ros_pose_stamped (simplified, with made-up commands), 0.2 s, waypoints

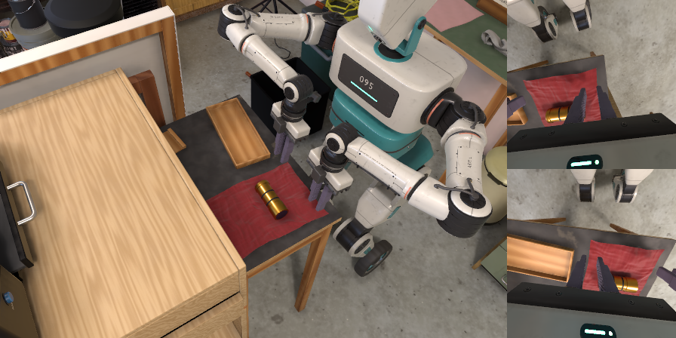R 363 -80 74, 13 -2 -99, 13 99 0, 26. L 391 112 75, 12 -1 -99, 13 99 0, 26. Base. Camera 906 488 1064, -36 -47 -81, -80 60 1
right_pose: {position: {x: 0.3631, y: -0.0797, z: 0.0743}, orientation: {x: 0.064, y: 0.996, z: -0.005, w: 0.064}}
right_gripper: {position: 0.0261}
left_pose: {position: {x: 0.3906, y: 0.1118, z: 0.0747}, orientation: {x: 0.064, y: 0.996, z: -0.002, w: 0.061}}
left_gripper: {position: 0.0261}
base: {forward: 0.0000, left: 0.0000, turn_left: 0.000}

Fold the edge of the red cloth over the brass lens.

right_pose: {position: {x: 0.3643, y: -0.0793, z: 0.0732}, orientation: {x: 0.065, y: 0.996, z: -0.006, w: 0.061}}
left_pose: {position: {x: 0.3909, y: 0.1116, z: 0.0746}, orientation: {x: 0.064, y: 0.996, z: -0.005, w: 0.060}}
base: {forward: -0.0006, left: 0.0000, turn_left: 0.000}
